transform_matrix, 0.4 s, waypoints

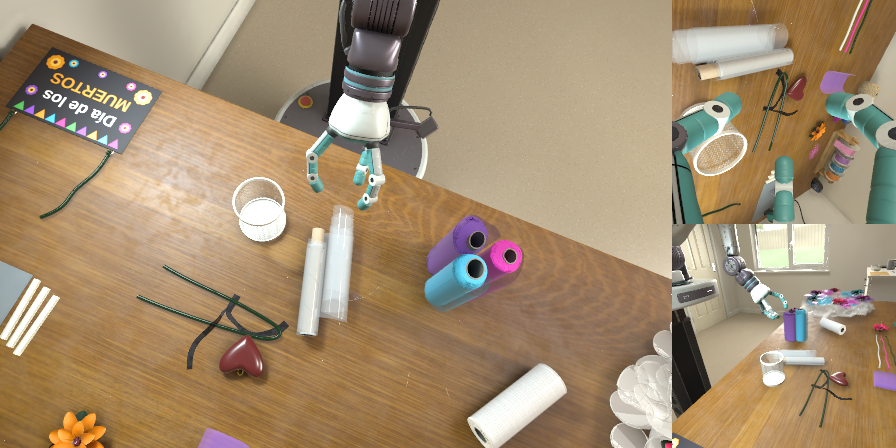R 472 96 216, 62 14 -77, 78 -22 59, 63, tips 0 -39 123, 33 19 123, -33 19 123. Camera 721 132 774, -33 -5 -94, -37 92 8
matrix: 0.088 0.779 0.621 0.472 0.964 -0.223 0.142 0.096 0.249 0.586 -0.771 0.216; gripper: 0.063; thumb: 0.000 -0.039 0.123; index: 0.033 0.019 0.123; middle: -0.033 0.019 0.123

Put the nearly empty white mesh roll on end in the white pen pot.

matrix: 0.501 0.628 0.595 0.492 0.715 -0.688 0.123 0.093 0.487 0.364 -0.794 0.175; thumb: 0.000 -0.038 0.123; index: 0.033 0.020 0.123
